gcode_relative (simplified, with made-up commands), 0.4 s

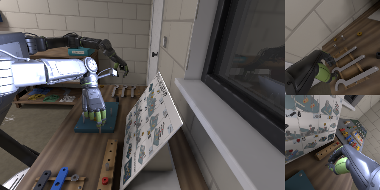R 515 -201 108, -1 0 -100, 40 -92 0, 3, tips 15 38 124, 23 54 125, 7 57 126, -10 43 56, -22 42 51. L 560 344 124, 0 0 -100, -100 -1 0, 26, tips 15 -26 124, 24 -67 126, 6 -68 126, -10 -40 66, -21 -39 60. Base. Camera 638 -717 478, 7 90 -43, 100 -5 6

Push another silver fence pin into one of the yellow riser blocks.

T1 G91 G1 X-19.2 Y60.0 Z-3.7 A0.4 B-0.2 C-15.4 S0.0
T2 G91 G1 X0.0 Y0.0 Z0.0 A0.0 B0.0 C0.0 S26.2
